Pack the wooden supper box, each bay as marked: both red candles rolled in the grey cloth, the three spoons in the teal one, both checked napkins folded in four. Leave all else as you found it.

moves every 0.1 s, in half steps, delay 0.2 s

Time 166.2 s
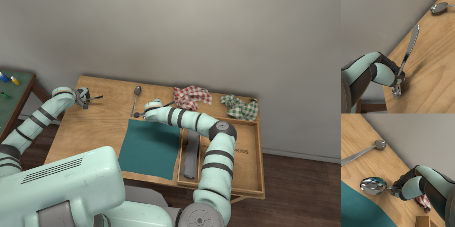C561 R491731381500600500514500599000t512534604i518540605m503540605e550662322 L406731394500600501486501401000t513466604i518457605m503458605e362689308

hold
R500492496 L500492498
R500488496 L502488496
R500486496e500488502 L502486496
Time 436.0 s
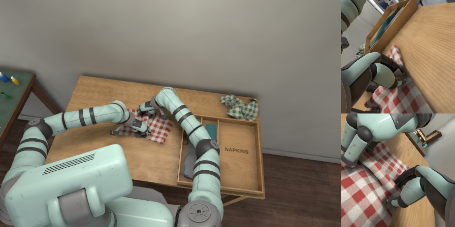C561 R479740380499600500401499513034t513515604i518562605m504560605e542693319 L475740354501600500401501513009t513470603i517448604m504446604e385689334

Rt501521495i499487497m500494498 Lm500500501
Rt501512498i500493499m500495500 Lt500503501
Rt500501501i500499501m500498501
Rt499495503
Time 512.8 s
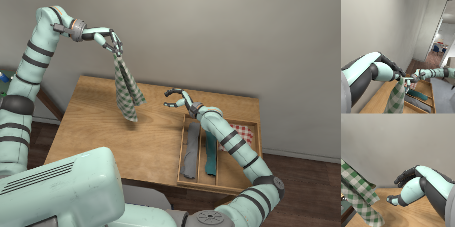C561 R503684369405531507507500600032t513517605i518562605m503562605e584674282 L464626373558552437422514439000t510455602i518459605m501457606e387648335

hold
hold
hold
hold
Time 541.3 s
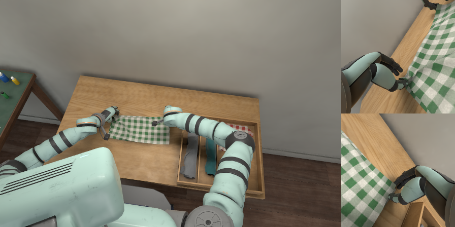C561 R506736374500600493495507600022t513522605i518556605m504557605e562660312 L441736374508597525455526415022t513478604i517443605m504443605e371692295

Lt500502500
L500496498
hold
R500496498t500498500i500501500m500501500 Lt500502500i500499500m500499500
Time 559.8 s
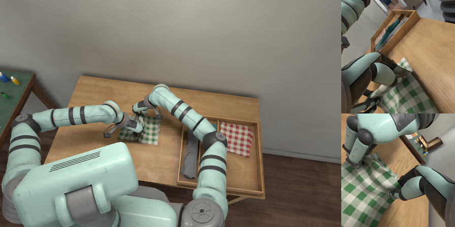C561 R473727373499600500400499507000t512530605i519541605m505542606e549684323 L472727349501600500400501507000t516463603i518451606m504455605e378679335

R516444497 L514442497500502500500
R518440498498502500500 L514440495
R518440496 L514440495498502500500
R518440496500502500500 L514440495
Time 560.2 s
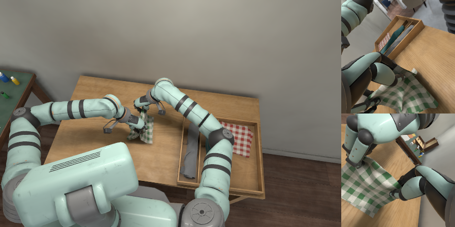C561 R476716373499600500400499509000t512530605i519541605m505542606e553679324 L475716348501600500400501509000t516463603i518451606m504455605e380674337

R518440498 L516440495500502500500
R516442495 L516444495
R516446495500502500500 L514446497500502500500
R516452497 L512452497500504500500
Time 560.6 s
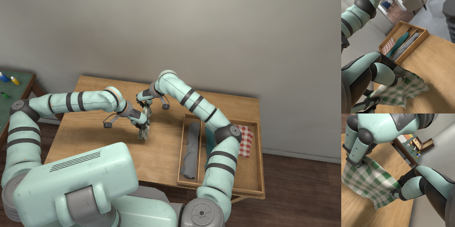C561 R480703373499600500401499510000t512530605i519541605m505542606e557672324 L478703348501600500401501510000t516463603i518451606m504455605e383666340

R512456497498502500500 L510456495
R510464497 L508462497
R508470497500502500500 L508470497500502500500
R506478497 L506480497
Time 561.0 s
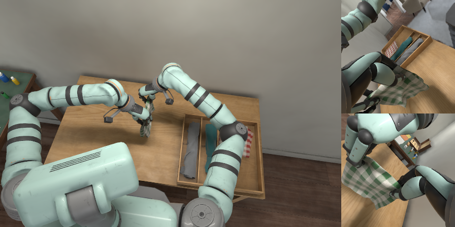C561 R484693372499600499401499512000t512530605i519541605m505542606e560665325 L481693347500600500401500512000t516463603i517451606m504455605e386658343

hold
L500496498
hold
hold
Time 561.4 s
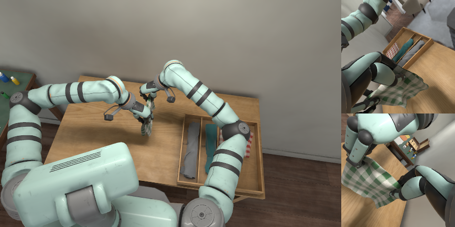C561 R485690372499600499401499512000t512530605i519541605m505542606e561663324 L482690347500600500401500513000t516463603i517451606m504455605e387657343

hold
hold
hold
B499498500
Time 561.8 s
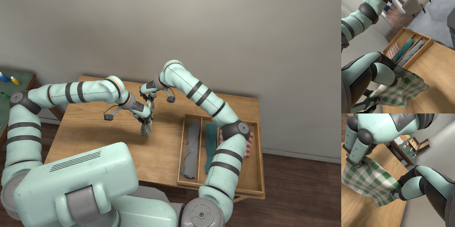C561 R485690372499600499401499512000t512530605i519541605m505542606e561663324 L481690347500600500401501513000t516463603i517451606m504455605e387657343

B496491500
B492481500
B489471500
B486463500
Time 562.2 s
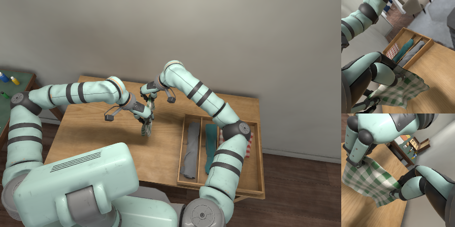C561 R487691370500600499401500512000t512530605i519541605m505542606e565663322 L484691346501600499401501513000t516463603i517451606m504455605e391657341

B482456500
B480450500
B478445500
B477441500
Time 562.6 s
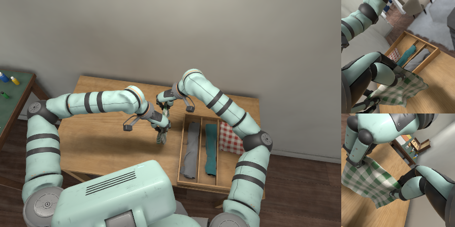C561 R504691361499600499401499512000t512530605i519541605m505542606e578663315 L501691337500600500401501513000t516463603i517451606m504455605e404656334

B476439500
B475439499
B475439499
B477442500
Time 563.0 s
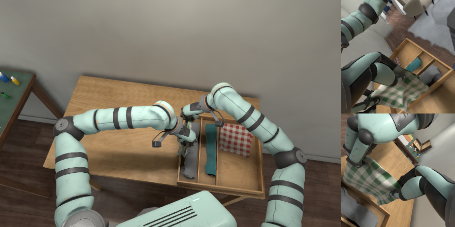C561 R532690346499600499401499512000t512530605i519541605m505542606e608663298 L529690321500600500401500513000t516463603i517451606m504455605e434657317

B479446500
B481450501
B484453507
B485462504
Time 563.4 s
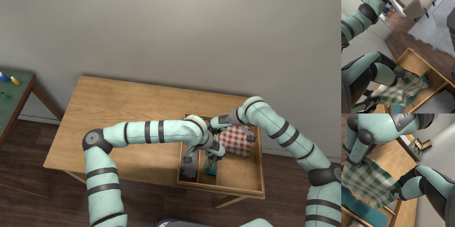C561 R551691337501600498401501513000t512530605i519541605m505542606e632663284 L548691313502600498401502513000t516463603i517451606m504455605e457656306

B489473498
B493484497
hold
hold
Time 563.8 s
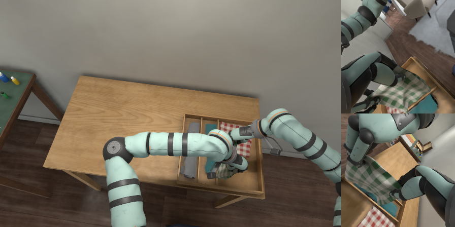C561 R567689325499600500401499512000t512530605i519541605m505542606e647663277 L564689300500600501401500512000t516463603i517451606m504455605e470654299

hold
hold
hold
hold
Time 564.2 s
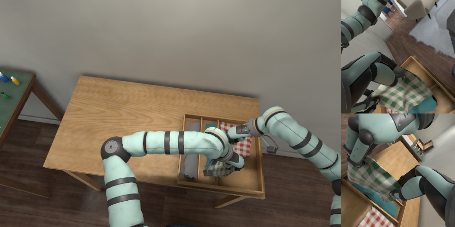C561 R564691329500600499401501513000t512530605i519541605m505542606e647663277 L560690304501600499401502513000t516463603i517451606m504455605e471655300

hold
hold
hold
hold
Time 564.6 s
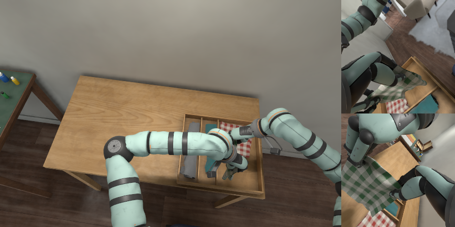C561 R566690327499600500401500512000t512530605i519541605m505542606e647663277 L563690302501600500401501513000t516463603i517451606m504455605e471654299

R504502496 L502502496
R507500493
hold
L505500494
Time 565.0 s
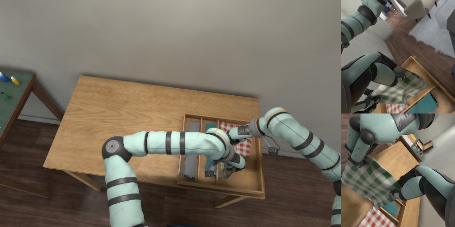C561 R565690327500600499401500512000t512530605i519541605m505542606e648663276 L562690303501600500401501513000t516463603i517451606m504455605e471655299

hold
hold
hold
hold
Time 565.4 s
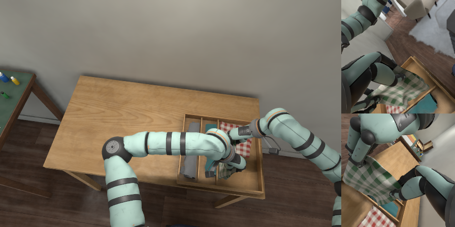C561 R565690327500600499401500512000t512530605i519541605m505542606e647663276 L562690303501600500401501513000t516463603i517451606m504455605e471654299

hold
hold
hold
hold
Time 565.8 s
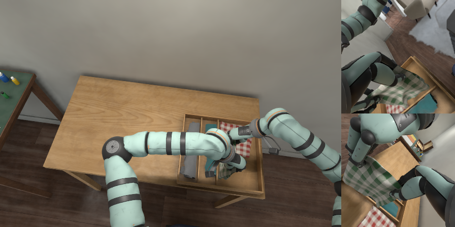C561 R565690327500600499401500512000t512530605i519541605m505542606e647663276 L562690302501600500401501513000t516463603i517451606m504455605e471654299

hold
hold
hold
hold
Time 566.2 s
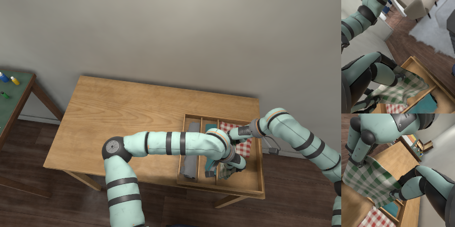C561 R565690327500600499401500512000t512530605i519541605m505542606e647663276 L562690303501600500401501513000t516463603i517451606m504455605e471654299

hold
hold
hold
hold
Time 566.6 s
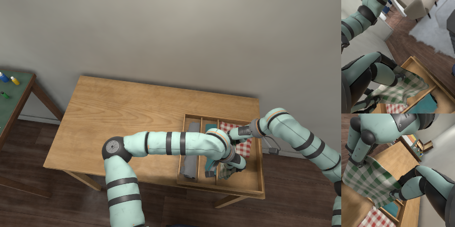C561 R565690327500600499401500512000t512530605i519541605m505542606e647663276 L562690303501600500401501513000t516463603i517451606m504455605e471654299

hold
hold
hold
hold
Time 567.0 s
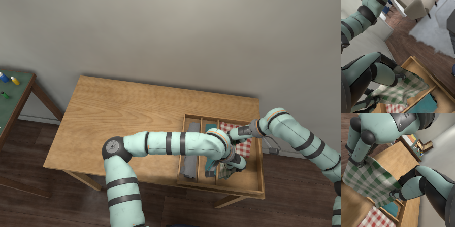C561 R565690327500600499401500512000t512530605i519541605m505542606e647663276 L562690303501600500401501513000t516463603i517451606m504455605e471654299

R523500494 L525502492
R545502490502500502500 L547502488502500502500
R566502486502500504500 L566502484502500504500
R576502485500500504500 L578502483
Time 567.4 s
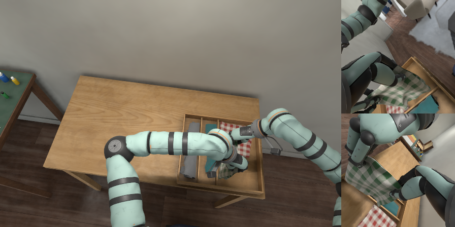C561 R570690326500600500401500512000t512530605i519541605m505542606e651664274 L566690302500600500401500513000t516463603i517451606m504455605e476654300

R582502485500500504500 L582502481500500502500
R584502483500500504500 L584502481500498502500
R584504483500500504500 L584504481502498502500
R582504485 L582504483502500502500
